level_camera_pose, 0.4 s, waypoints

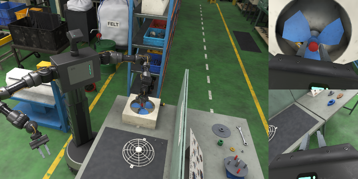R -527 1125 768, 55 57 -61, -74 0 -67, 26. L 132 1244 1427, 0 100 0, -53 0 85, 42. Base. Camera 1363, 2 60 80, 100 -4 0
R368781442555557439426500433026 L533811607500600500447500585042 B500500500

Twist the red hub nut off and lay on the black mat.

R368781442556558440427500432026 L533811607500600500447500585002
